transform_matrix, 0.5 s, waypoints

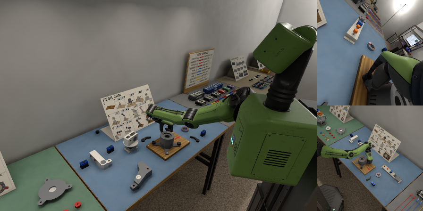R 393 -549 42, -12 16 -98, -78 -63 -1, 11, tips 14 27 125, 15 62 126, 7 44 73, -10 41 65. Base. Camera 312 532 826, 12 -88 -46, -98 -16 6
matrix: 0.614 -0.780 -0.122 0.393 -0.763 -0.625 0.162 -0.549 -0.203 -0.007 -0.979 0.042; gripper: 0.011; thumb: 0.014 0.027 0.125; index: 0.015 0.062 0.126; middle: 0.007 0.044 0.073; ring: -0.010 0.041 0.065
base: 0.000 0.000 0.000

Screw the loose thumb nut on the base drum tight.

matrix: 0.613 -0.781 -0.121 0.393 -0.764 -0.625 0.162 -0.550 -0.202 -0.007 -0.979 0.042; gripper: 0.014; thumb: 0.002 0.027 0.125; index: 0.028 0.064 0.126; middle: 0.007 0.044 0.072
